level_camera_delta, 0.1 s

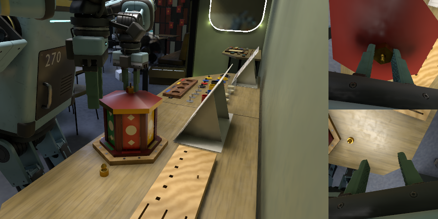R -133 158 448, -1 100 -1, 13 -1 -99, 50. L -107 234 785, 1 100 0, 93 -1 -37, 29. Base. Camera 468, 2 37 93, 100 -4 0

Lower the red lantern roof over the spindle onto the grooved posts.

R500500500 L500500500500500500515 B500500500
